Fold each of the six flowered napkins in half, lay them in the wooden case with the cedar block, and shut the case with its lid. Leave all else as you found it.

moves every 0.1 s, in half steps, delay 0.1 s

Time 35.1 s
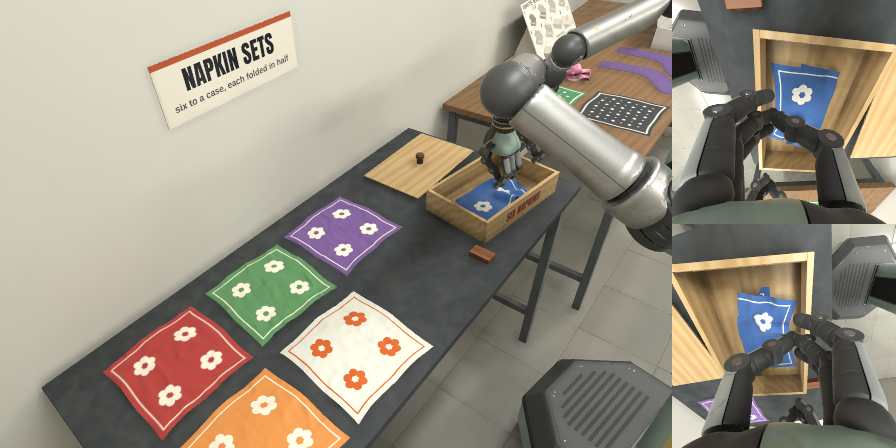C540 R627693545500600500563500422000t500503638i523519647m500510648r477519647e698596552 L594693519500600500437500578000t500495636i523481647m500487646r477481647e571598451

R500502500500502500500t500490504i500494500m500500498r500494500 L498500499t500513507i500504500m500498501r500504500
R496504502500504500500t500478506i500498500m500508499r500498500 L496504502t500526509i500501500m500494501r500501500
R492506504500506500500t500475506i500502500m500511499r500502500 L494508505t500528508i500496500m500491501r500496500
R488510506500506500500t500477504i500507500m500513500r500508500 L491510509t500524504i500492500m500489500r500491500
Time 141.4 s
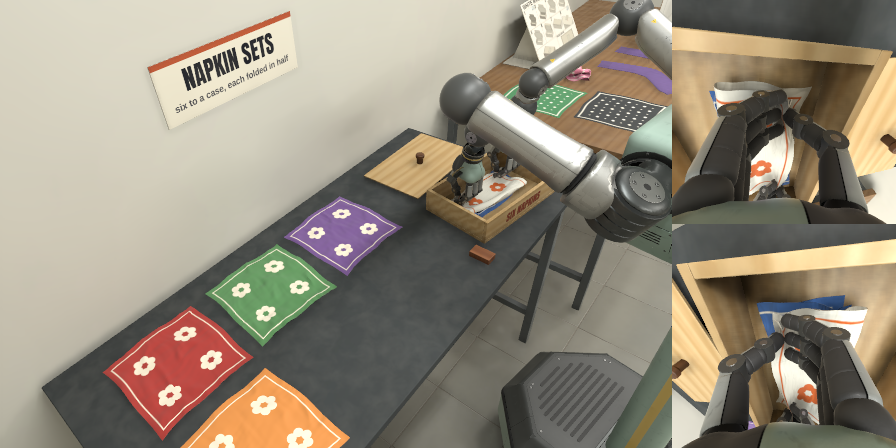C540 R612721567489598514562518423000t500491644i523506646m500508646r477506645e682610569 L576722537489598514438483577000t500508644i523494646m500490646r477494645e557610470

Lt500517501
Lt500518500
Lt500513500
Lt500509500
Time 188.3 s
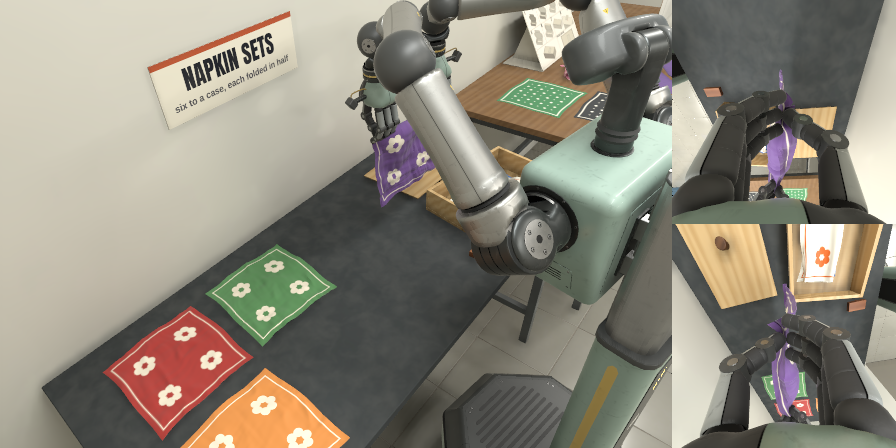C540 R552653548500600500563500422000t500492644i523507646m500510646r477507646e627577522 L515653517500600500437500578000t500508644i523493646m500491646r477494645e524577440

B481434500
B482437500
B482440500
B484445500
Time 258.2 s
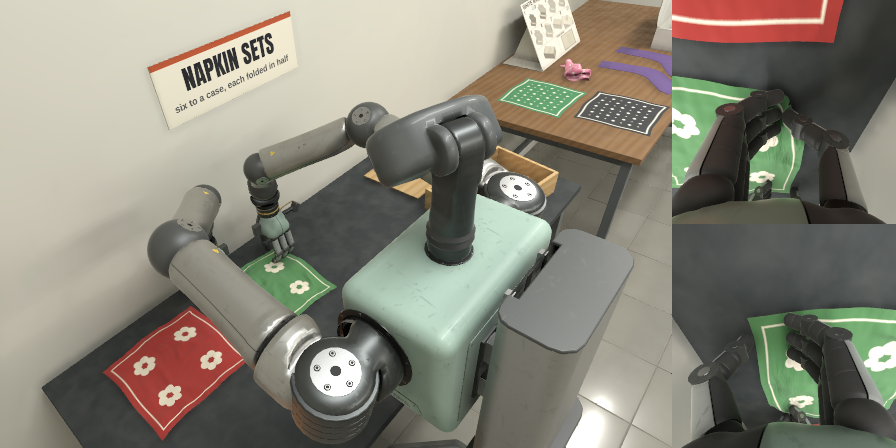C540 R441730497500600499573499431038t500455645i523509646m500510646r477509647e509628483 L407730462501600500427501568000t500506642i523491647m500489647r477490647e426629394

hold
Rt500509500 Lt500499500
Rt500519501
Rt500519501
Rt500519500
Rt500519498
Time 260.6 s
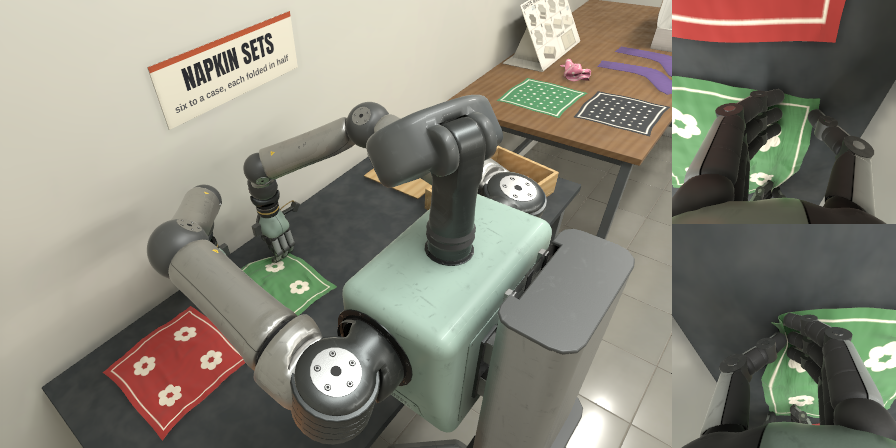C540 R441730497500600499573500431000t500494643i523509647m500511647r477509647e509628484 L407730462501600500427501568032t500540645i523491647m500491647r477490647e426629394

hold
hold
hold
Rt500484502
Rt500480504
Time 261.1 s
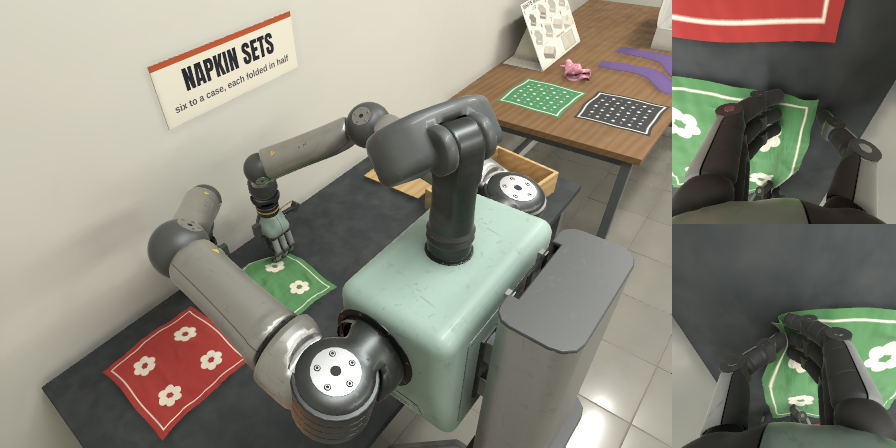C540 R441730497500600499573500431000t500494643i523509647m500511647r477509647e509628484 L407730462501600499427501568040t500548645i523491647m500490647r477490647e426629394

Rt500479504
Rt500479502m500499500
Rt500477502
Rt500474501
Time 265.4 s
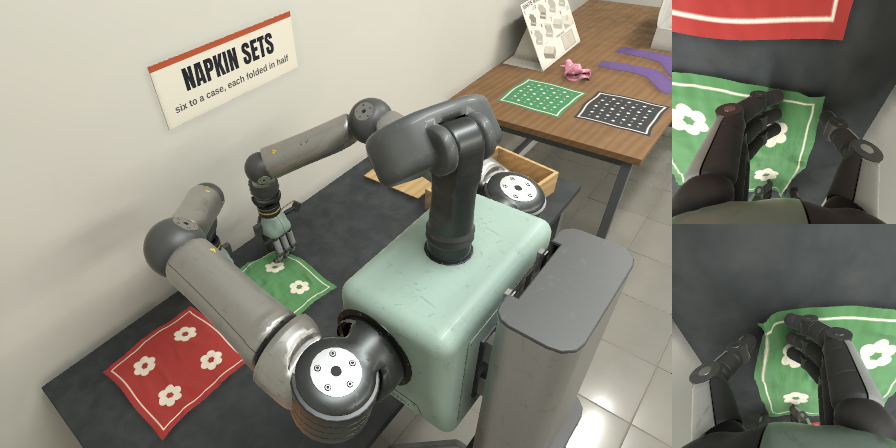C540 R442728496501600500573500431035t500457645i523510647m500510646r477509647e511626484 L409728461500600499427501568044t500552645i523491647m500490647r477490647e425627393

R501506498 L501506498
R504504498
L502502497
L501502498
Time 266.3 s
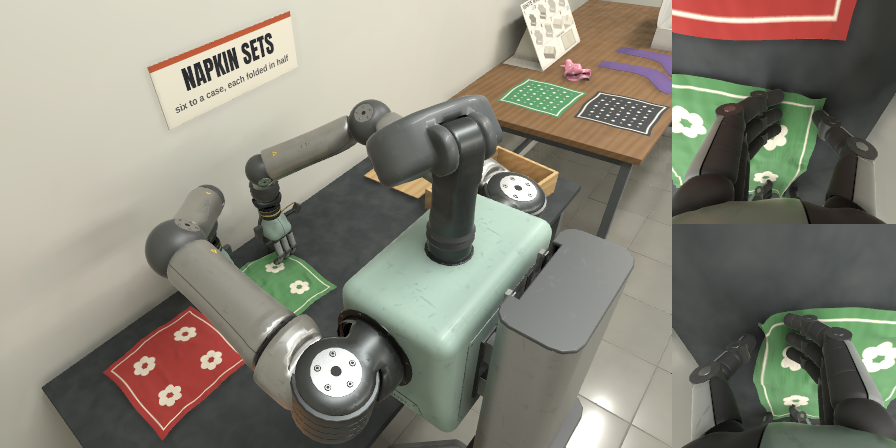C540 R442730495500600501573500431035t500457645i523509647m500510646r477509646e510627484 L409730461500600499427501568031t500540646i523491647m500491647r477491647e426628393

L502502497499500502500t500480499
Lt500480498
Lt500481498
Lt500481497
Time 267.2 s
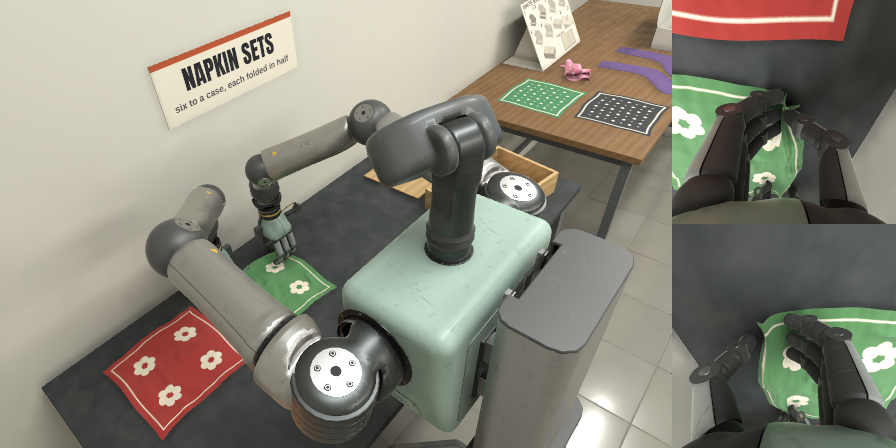C540 R442730495501600500573500431035t500457645i523509647m500510646r477509646e510627484 L409730461499600499426500568000t500508644i523491647m500490647r477491646e426628394

Rt500519501
Rt500518500
Rt500518499
Rt500519498
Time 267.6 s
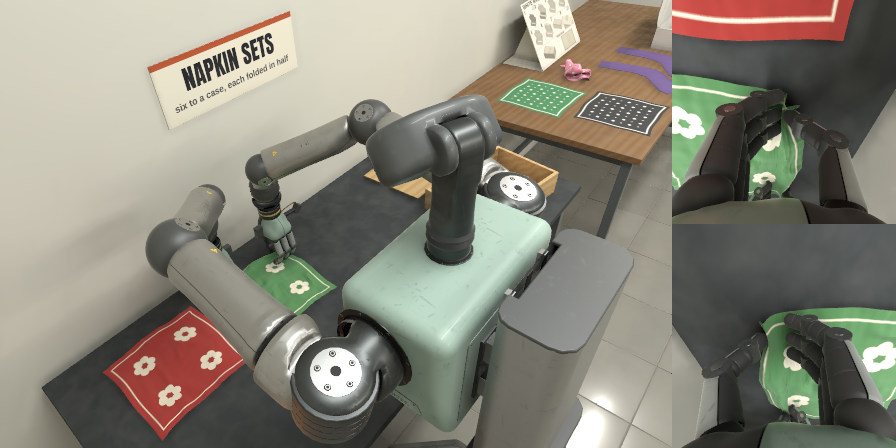C540 R442730496500600501573500431019t500473646i523509647m500510646r477509647e510627485 L409730461499600499426500568000t500508644i523491647m500490647r477491646e426628394

Rt500518497
Rt500518497
Rt500517495
Rt500509497
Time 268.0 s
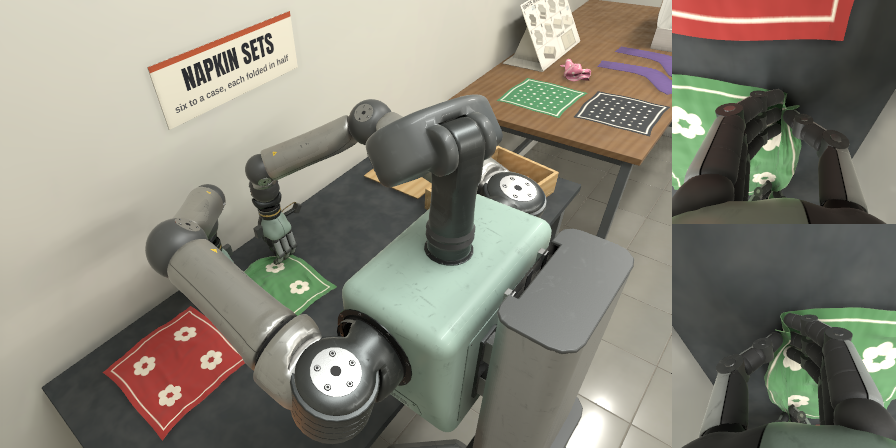C540 R442730496500600501573500431003t500489644i523509647m500510647r477509646e510627485 L409730461499600499426500568000t500508644i523491647m500490647r477491646e426628394

Rt500504498
hold
hold
Li500503499m500509495r500503499
hold
hold
Rt500503499
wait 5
Ri500497499m500489495r500497499
hold
hold
hold
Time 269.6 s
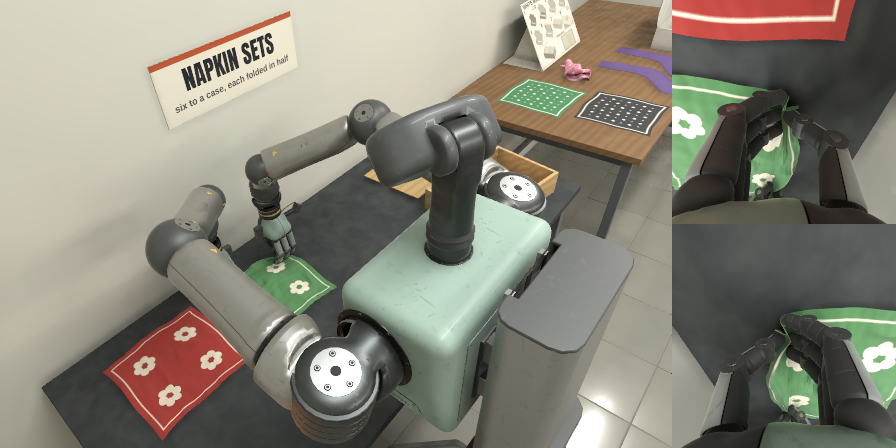C540 R442730496500600501573500431001t500492644i523507646m500510646r477507646e510627485 L409730461499600499427501568000t500508644i523493646m500491646r477493646e426628394

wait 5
R505494496 L503492495
R505486496 L505484496
R506474495 L505474496
R506466495 L506468492503500500500
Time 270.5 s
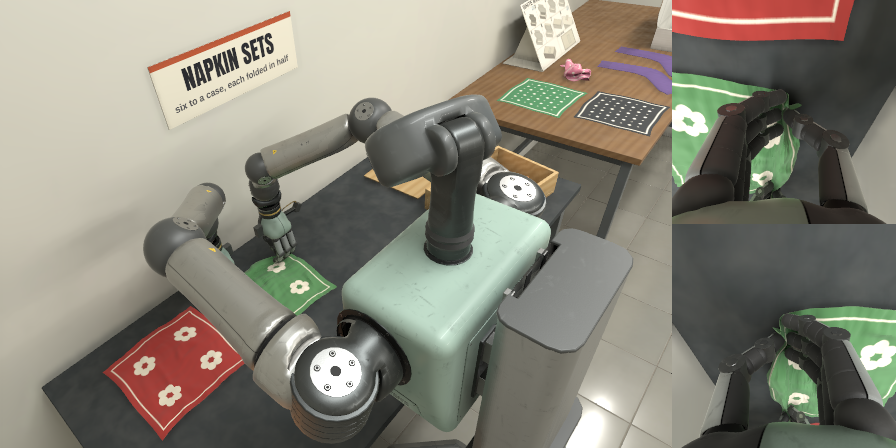C540 R443728495501600500573500431000t500492644i523507646m500509646r477507646e511626485 L409728461499600498427501568000t500508644i523493646m500491646r477494646e426627393

R506464495 L506464492
R506464495 L506464492
R506464495499500502500 L506466495
R506468495 L505466493
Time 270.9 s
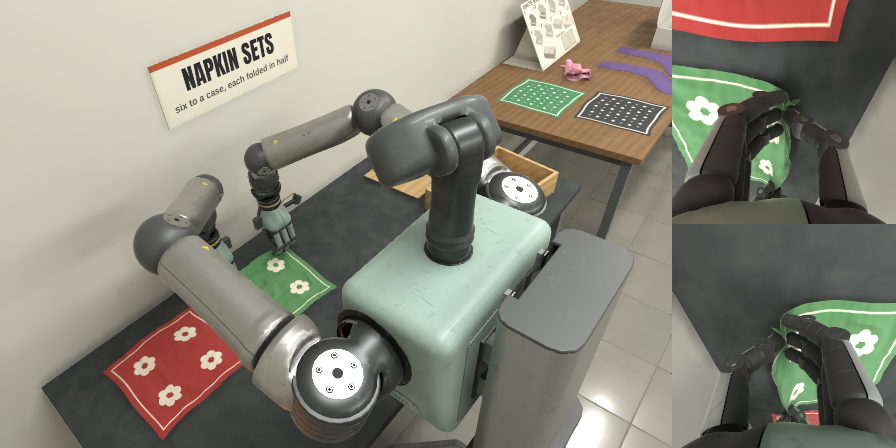C540 R443721494500600500573500431000t500492644i523507646m500509646r477507646e513621485 L410721460500600500427500568000t500508644i523493646m500491646r477494646e424622390

R505472496 L505472493
R505478496 L503478495
L502488497
hold
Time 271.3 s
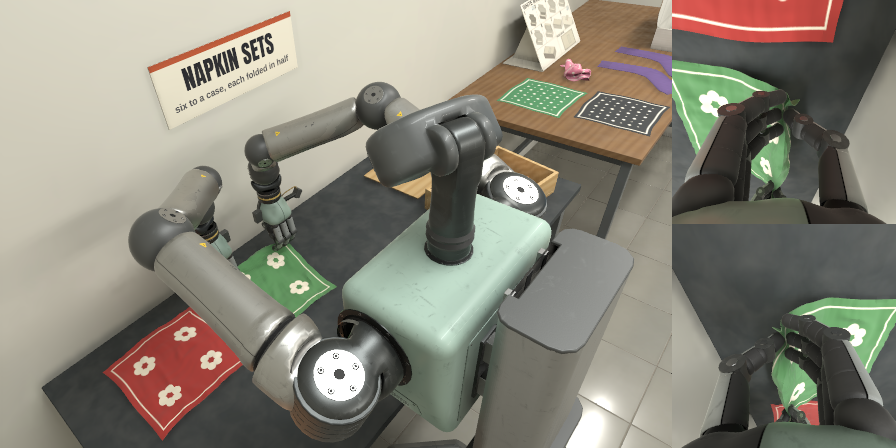C540 R444715494500600500573500431000t500492644i523507646m500509646r477507646e515618486 L411715459500600500427500568000t500508644i523493646m500491646r477494646e424619388

R501498498
hold
hold
R503490495 L503490495
R506482495 L506480495
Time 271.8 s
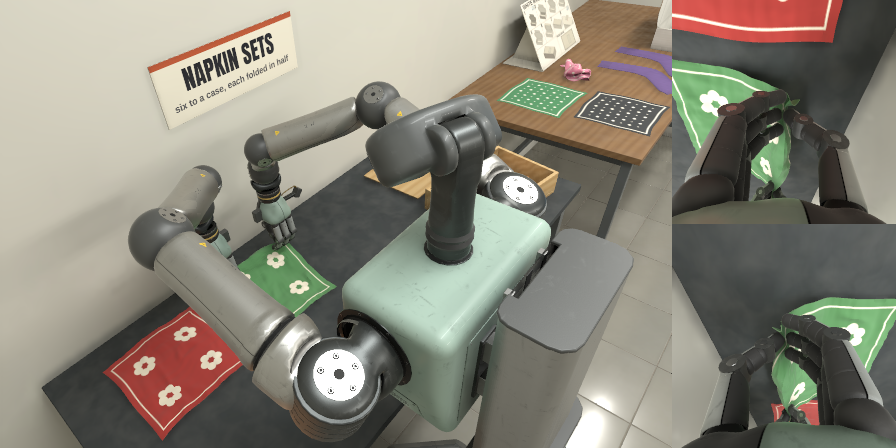C540 R444715494500600500573500431000t500492644i523507646m500509646r477507646e515618486 L411715459500600500427500568000t500508644i523493646m500491646r477494646e424618388

R509472494 L509470491
R510462492 L510462490
R510450490 L511452488
R511446488500498500500 L513446485
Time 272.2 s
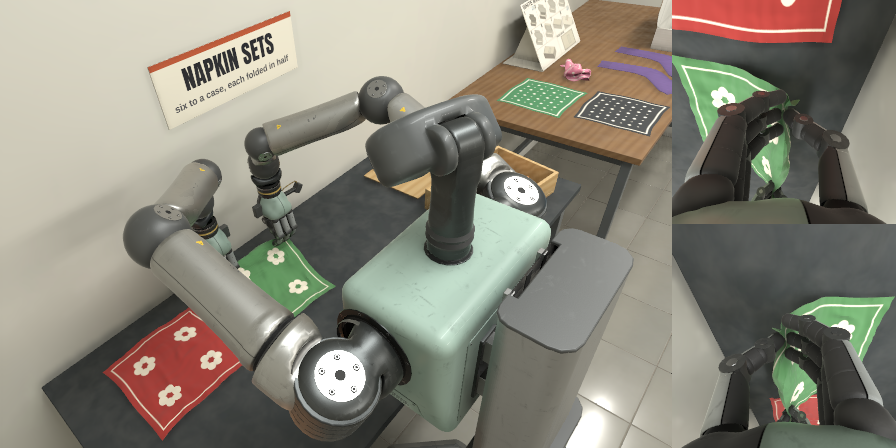C540 R445710493500600500573500431000t500492644i523507646m500509646r477507646e517614486 L412710458499600500427500568000t500508644i523493646m500491646r477494646e424615386

R512440486 L514440483
R515440486e508464489 L516440484
R515440486 L513440485
R513440485e508458481 L515438486e515456486
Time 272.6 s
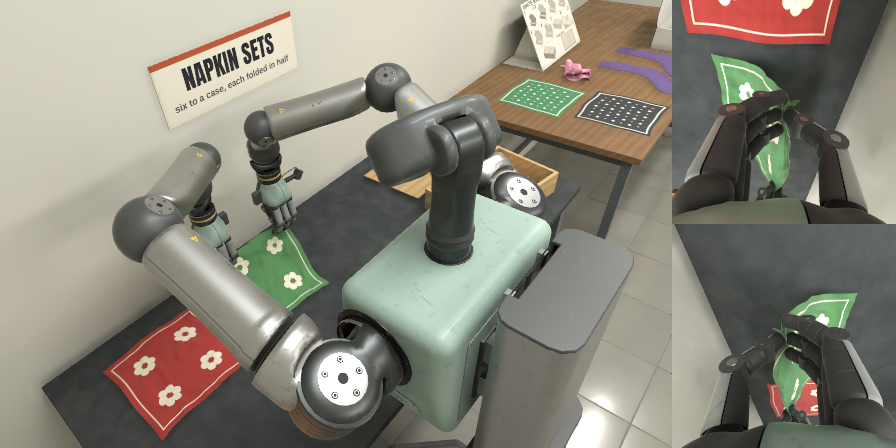C540 R448697491500600500573500432000t500492644i523507646m500509646r477507646e521606485 L415697455499600500427500568000t500508644i523493646m500491646r477494646e424607382

R513440485e509454477 L514438483e522450486
R513438485500498500500 L514440483e519458487
R513438485 L514440483e515468486
R514440483e507464476 L514440483e520462485
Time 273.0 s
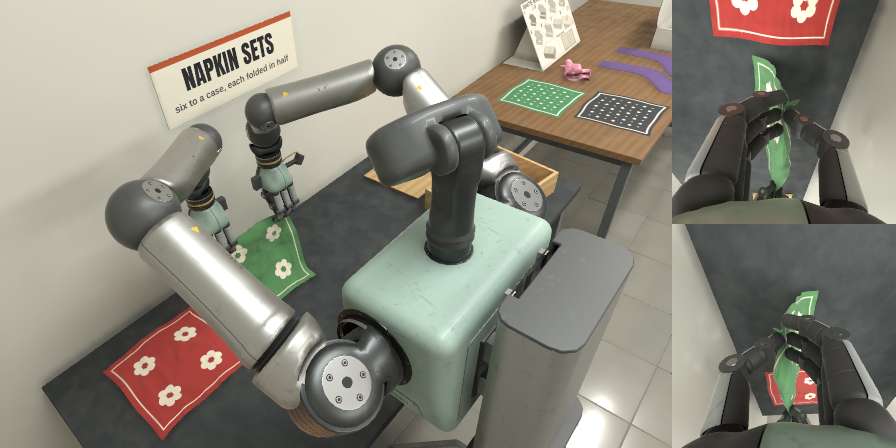C540 R450684488499600500574500432000t500492644i523507646m500509646r477507646e525597481 L417684452499600500427500568000t500508644i523493646m500491646r477494646e427597378

R513440482e509458470 L514440483e527456485
R513438482e509462470 L515438481e525460486
R515440481e508466471 L514440480e525466486
R515442481e510462465 L513440482e530462485
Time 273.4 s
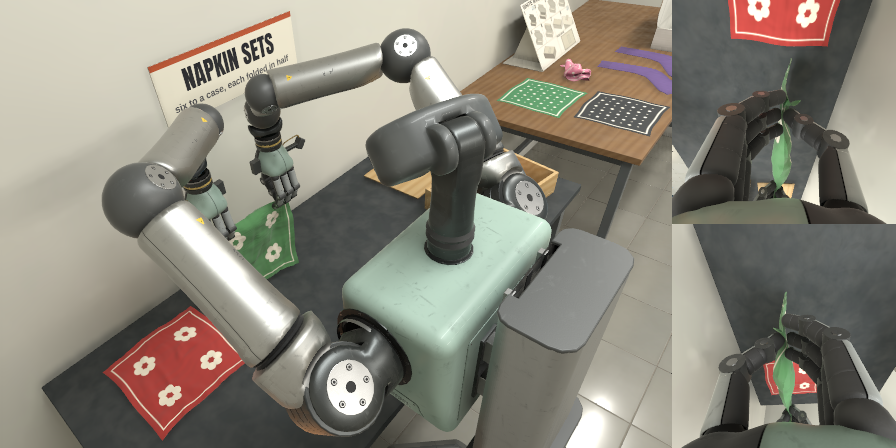C540 R452671484499600500574500433000t500492644i523507646m500509646r477507646e528588476 L420671448499600500426500568000t500508644i523493646m500491646r477494646e432588373

R513442482e508464464 L513440482e531462487
R511442481 L513444482e525470488
R511450484 L511452484e520478492
R509460487e502480472 L508460486e519484494
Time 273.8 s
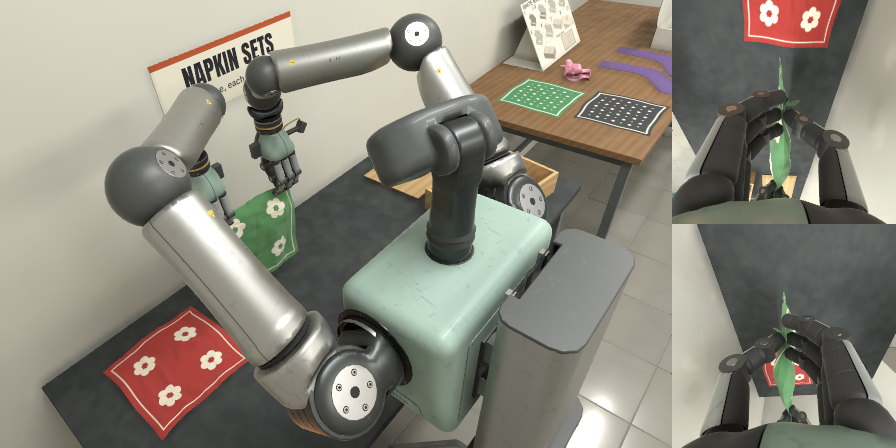C540 R455659481499600500574500433000t500492644i523507646m500509646r477507646e532580470 L423659445499600500426500568000t500508644i523493646m500491646r477494646e438580369

R507470490e499482473 L505470489e518486495
R506478492e498486479 L506478492e516488499
R505488493 L505486496e509494501
Le502500504
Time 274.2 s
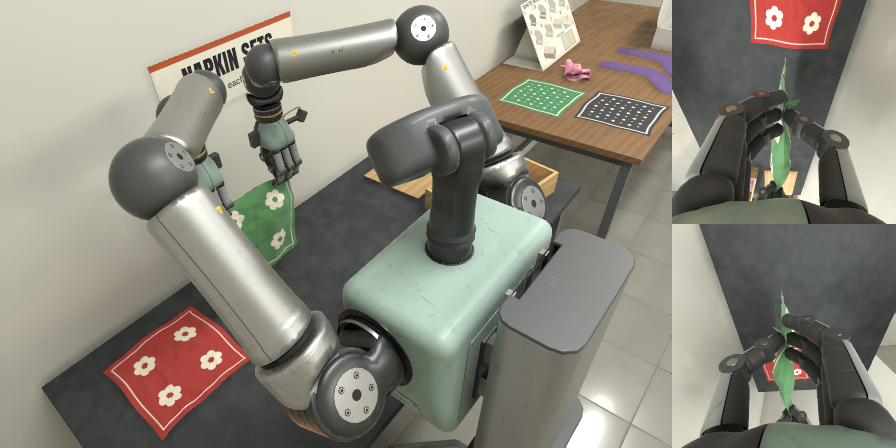C540 R456652479500600500574500433000t500492644i523507646m500509646r477507646e533575465 L424653443500600500426500568000t500508644i523493646m500491646r477494646e442576367

hold
hold
hold
B499497500
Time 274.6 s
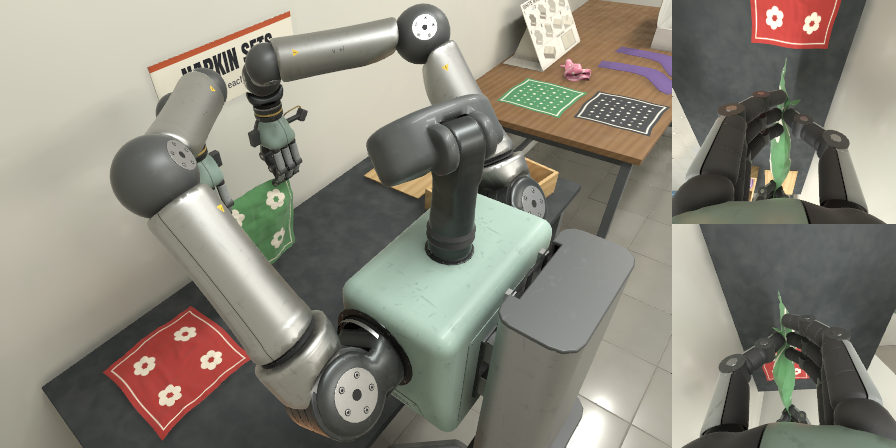C540 R456652478500600500574500433000t500492644i523507646m500509646r477507646e534575465 L424652443500600500426500568000t500508644i523493646m500491646r477494646e442576367

B498491499
B497484498
L508498503500500500500 B496477497
B494470496
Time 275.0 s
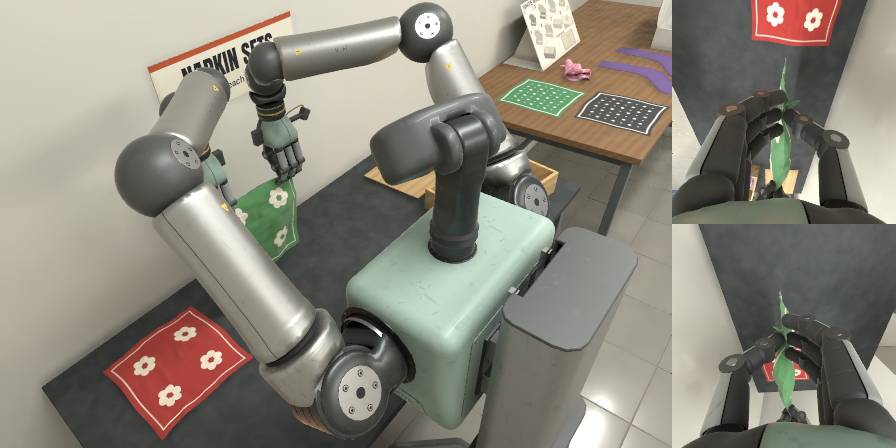C540 R458651479500600500574500432000t500492644i523507646m500509646r477507646e537575467 L425652444500600500426500568000t500508644i523493646m500491646r477494646e445576369

B493464495
B492459494
B491453493
B490448492
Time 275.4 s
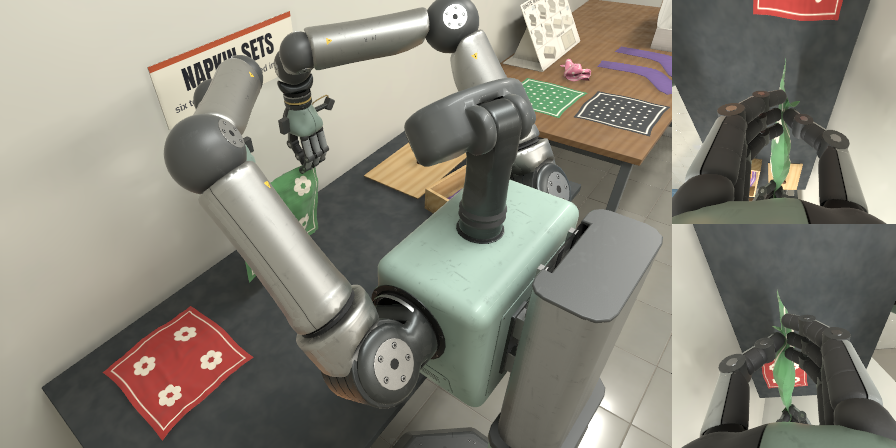C540 R474652491500600500573500431000t500492644i523507646m500509646r477507646e551575476 L440652456500600500428500569000t500508644i523493646m500491646r477494646e457576380

B489444492
B488440492
B487436491
B486434490
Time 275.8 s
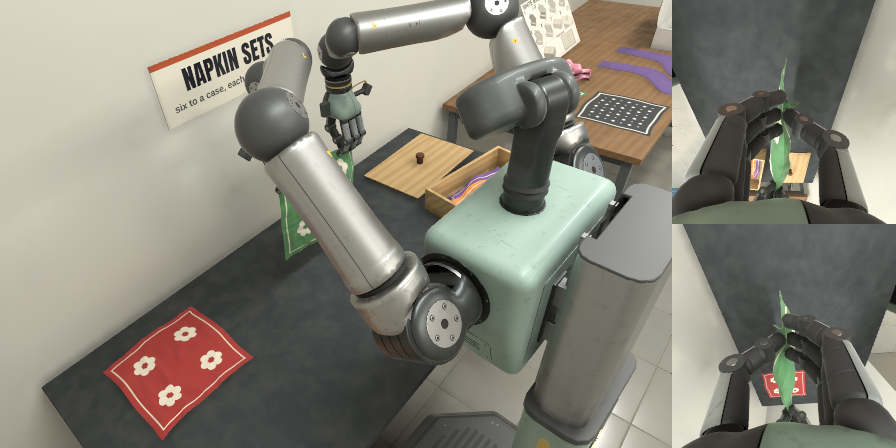C540 R493652505500600500571500430000t500492644i523507646m500509646r477507646e573575490 L459652470500600500429500570000t500508644i523493646m500491646r477494646e477576396

B486432490
B486431490
L501498498 B486430490
B486428490
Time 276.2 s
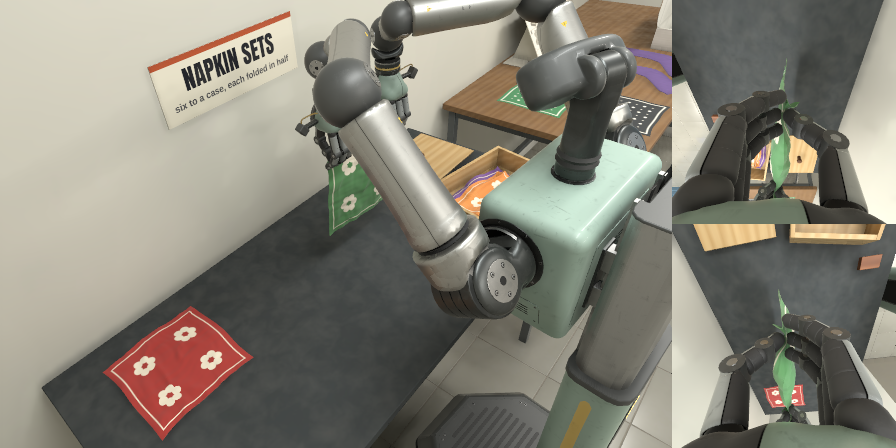C540 R526651526500600500569500427000t500492644i523507646m500509646r477507646e602575507 L491652492500600500431500573000t500508644i523493646m500491646r477494646e503576416

B486429490
B486431490
B487434491
B487436491
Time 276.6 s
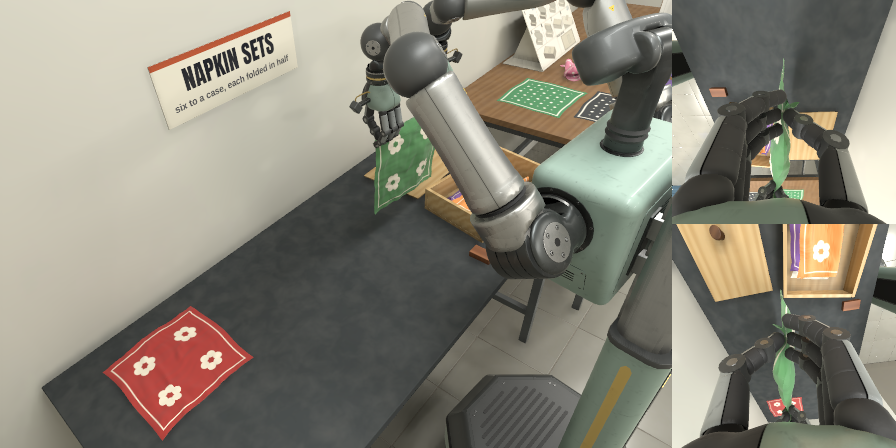C540 R556652545499600500567500425000t500492644i523507646m500509646r477507646e631575523 L520652513500600500434500575000t500508644i523493646m500491646r477494646e530576435

B488440492
B488443492
B489447492
B490451493
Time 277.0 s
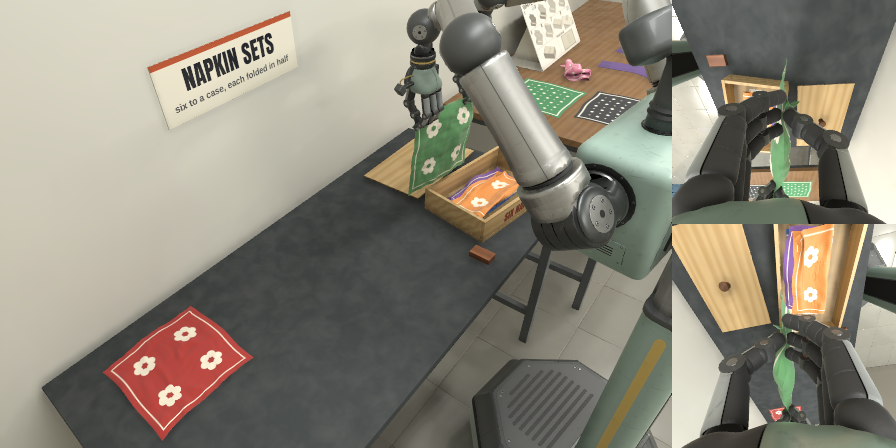C540 R583652560499600500565500424000t500492644i523507646m500509646r477507646e658575537 L546652529500600500436500576000t500508644i523493646m500491646r477494646e554576451

B492457494
B493462495
B494469495
B495476497
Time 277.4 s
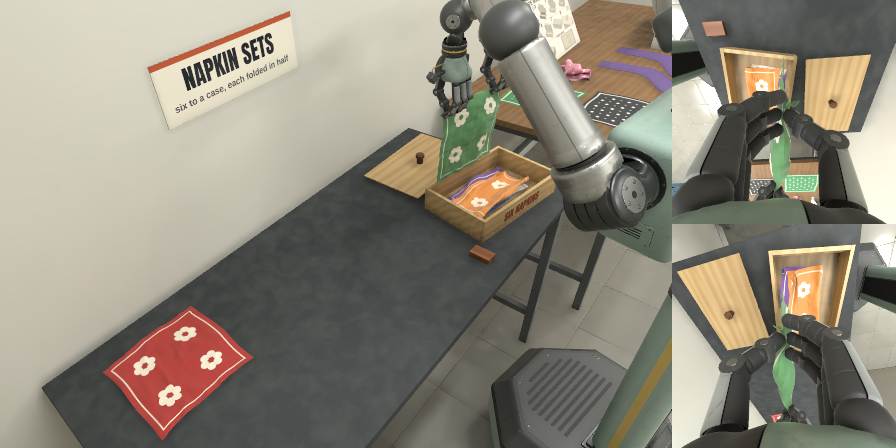C540 R603652571499600500563500422000t500492644i523507646m500509646r477507646e677575546 L565651541500600500437500578000t500508644i523493646m500491646r477494646e572576463

B497483498
R497498493501500498500 B498489498
hold
hold
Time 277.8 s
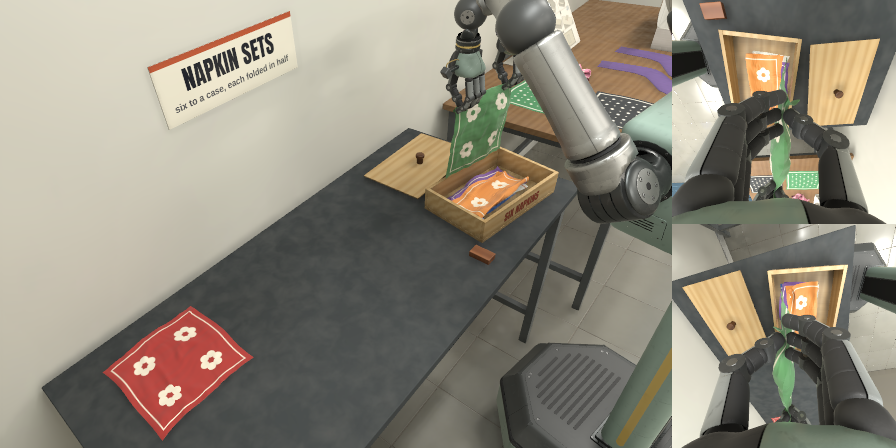C540 R611652575500600500563500422000t500492644i523507646m500509646r477507646e685575550 L573651545500600500438500578000t500508644i523493646m500491646r477494646e579576467

R500498497
hold
hold
hold
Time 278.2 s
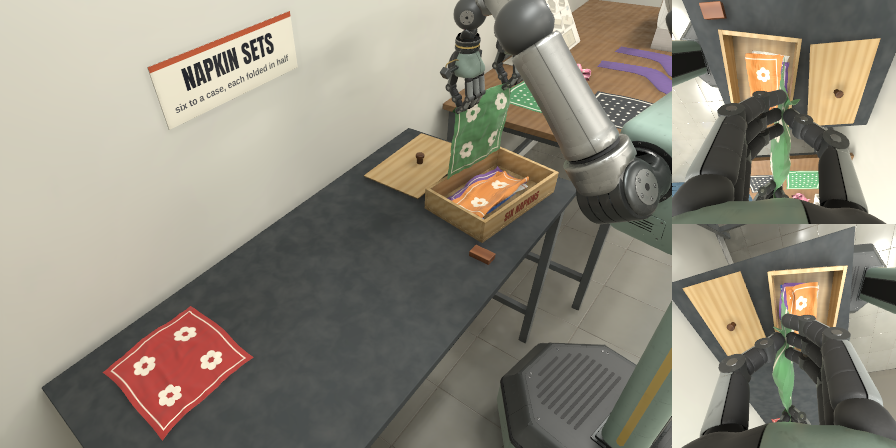C540 R611652575500600500562500422000t500492644i523507646m500509646r477507646e685575550 L573652545500600500438500578000t500508644i523493646m500491646r477494646e579576468

hold
hold
hold
hold
hold
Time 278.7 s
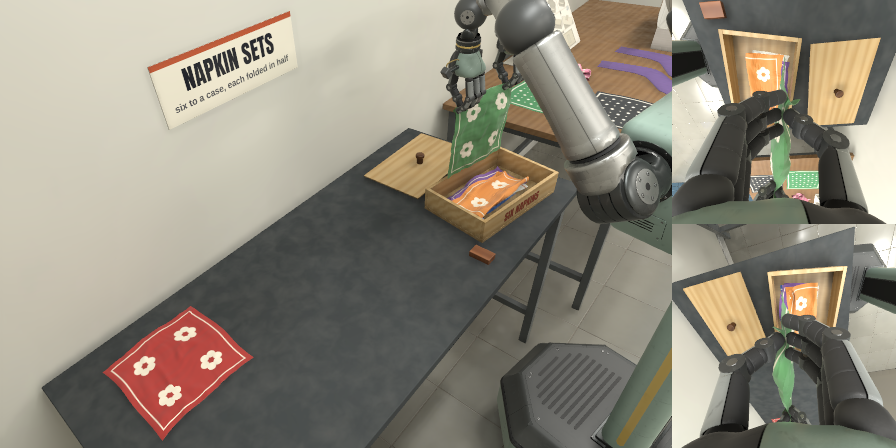C540 R611651575500600500562500422000t500492644i523507646m500509646r477507646e685575550 L573652545500600500438500578000t500508644i523493646m500491646r477494646e579576468

R500502497 L500504497
R499504494 L498508496
R497508493 L496512495
R496512495 L496516495
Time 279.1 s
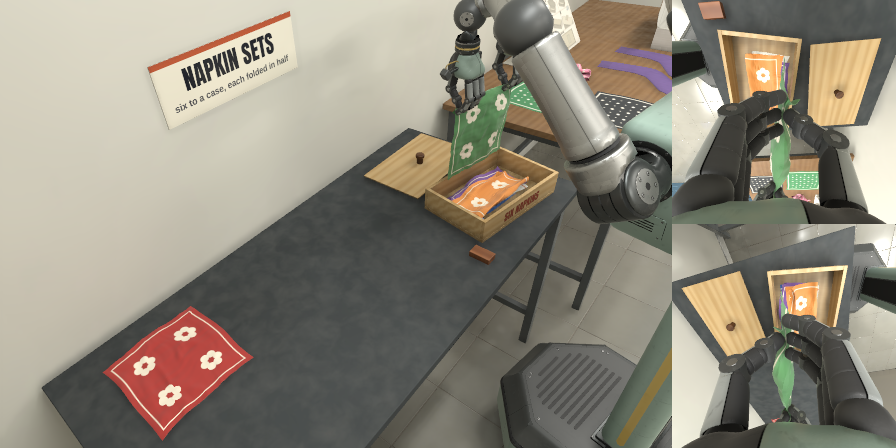C540 R611652575500600500562500422000t500492644i523507646m500509646r477507646e685575550 L573653545500600500438500578000t500508644i523493646m500491646r477494646e578576467

R496516495 L495522494
R496520492 L495528494
R497526493500502500500 L496532495
R498530496 L499534494
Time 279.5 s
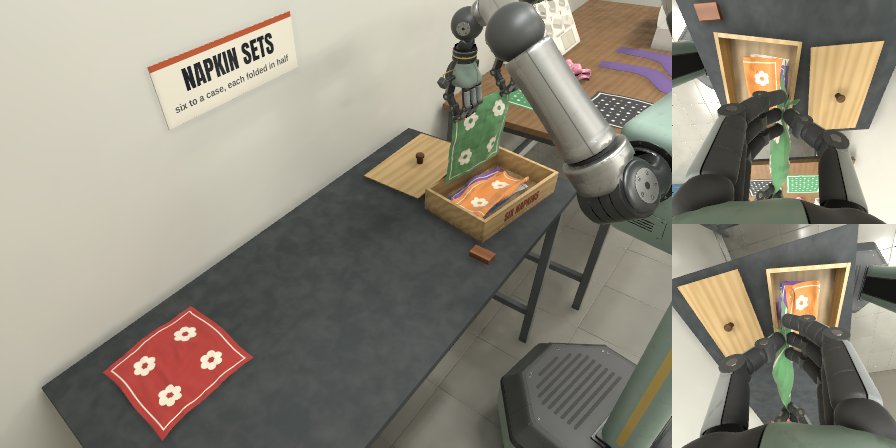C540 R610657574500600500562500422000t500492644i523507646m500509646r477507646e684577552 L571659544500600500438500578000t500508644i523493646m500491646r477494646e575578467

R500532497 L500536497
R501536498 L500538497500502500500
R502538497 L501540498
R502538497 L502538497
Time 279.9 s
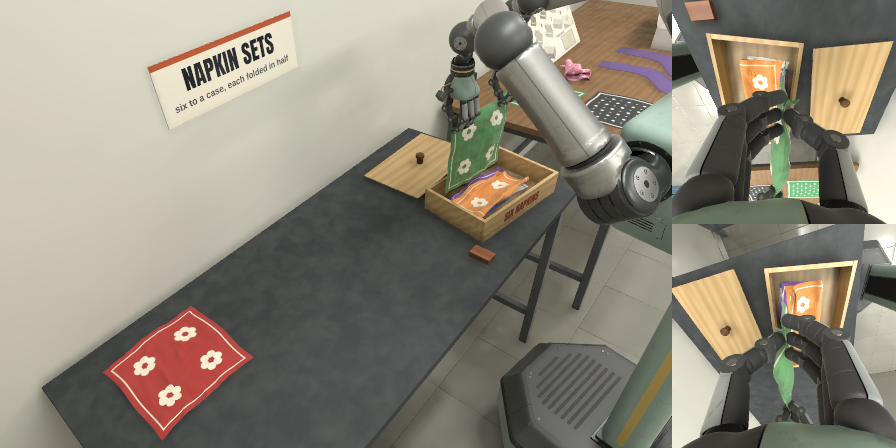C540 R609664574500600500562500421000t500492644i523507646m500509646r477507646e684580555 L571667544500600500438500579000t500508644i523493646m500491646r477494646e571582467

R509536491 L507536490
R513532485 L514532483
R517528480 L518530478
R518528478 L519528477
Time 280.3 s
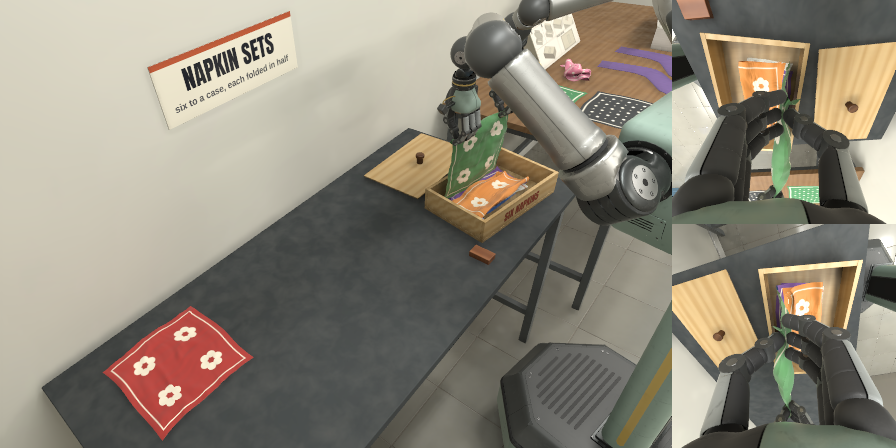C540 R611672572500600500562500421000t500492644i523507646m500509646r477507646e685583559 L573675542500600500439500579000t500508644i523493646m500491646r477494646e567585467

R519528477 L518526478
R519528477 L518528478
R518526478 L518528478e489508495
R519528477 L519526477
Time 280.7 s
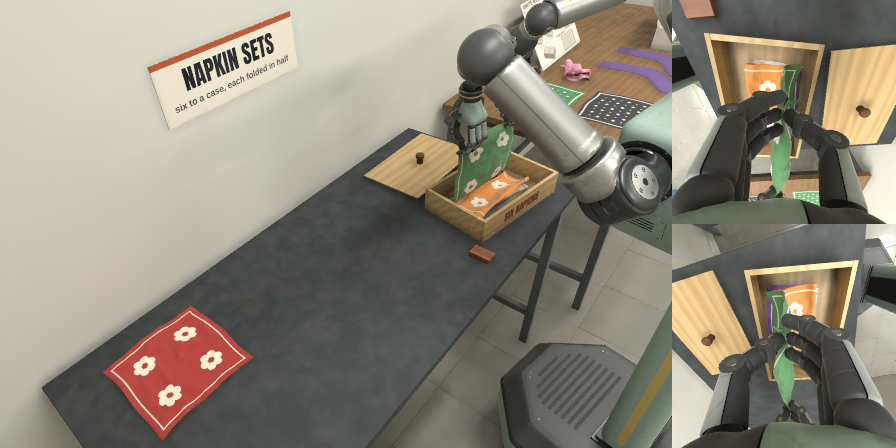C540 R614679567500600500562500421000t500492644i523507646m500509646r477507646e688585563 L576681537500600500439500579000t500508644i523493646m500491646r477494646e563588465

R520526475 L518524474
R520526475e507506507 L521526473
R520524475 L520526475
R520524475 L520524475
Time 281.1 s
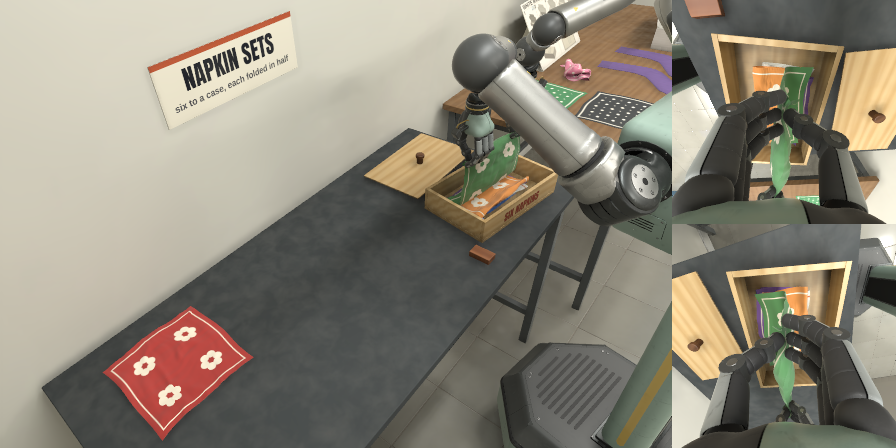C540 R618685562500600500562500421000t500492644i523507646m500509646r477507646e690587565 L580687532500600500439500579000t500508644i523493646m500491646r477494646e560589463

R520524475 L520524475
R523524474 L521524473
R523522474 L521522473
R521520473 L522520472
